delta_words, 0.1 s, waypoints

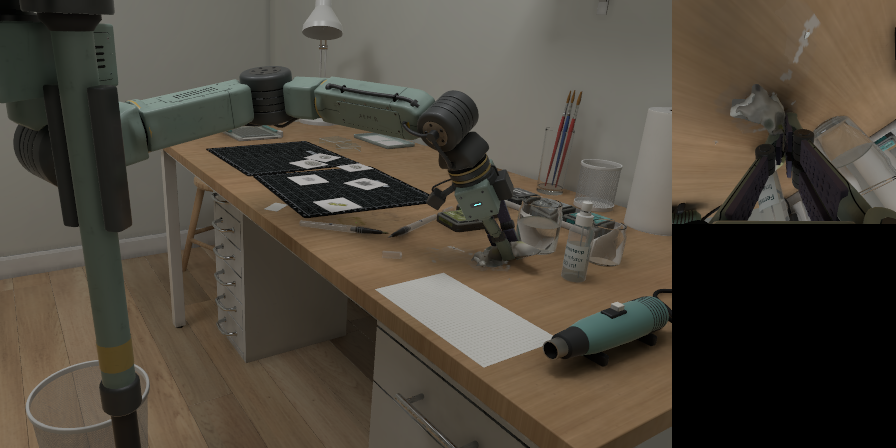R 293 339 851, 51 85 12, 30 -30 91, 2. Camera 1101, 1 34 94, 100 -4 0

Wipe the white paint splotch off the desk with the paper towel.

R left 2 away 5 tipaway 1 tipleft 1 open 3
